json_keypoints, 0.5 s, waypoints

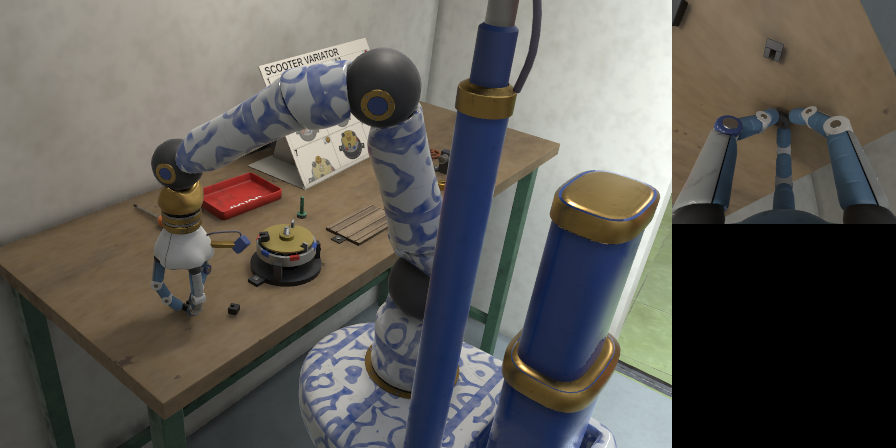R 366 226 31, 1 0 -100, -27 96 0, 15, tips 0 -15 146, 14 8 146, -14 8 146. Base. Camera -329 700 667, 55 -67 -50, -75 -66 6
{"arm": {"points": [365.5, 225.5, 151.0, 371.0, 209.0, 30.9, 361.3, 243.0, 31.0], "thumb": [0.0, -15.3, 146.4], "index": [13.6, 7.7, 146.4], "middle": [-14.1, 7.8, 146.4]}, "base": [0.0, 0.0, 0.000]}

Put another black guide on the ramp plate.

{"arm": {"points": [370.7, 138.6, 236.2, 369.7, 128.2, 116.2, 373.0, 148.7, 116.2], "thumb": [0.0, -10.1, 144.3], "index": [7.6, 4.4, 143.2], "middle": [-7.9, 4.4, 143.3]}, "base": [-0.1, 0.0, 0.000]}
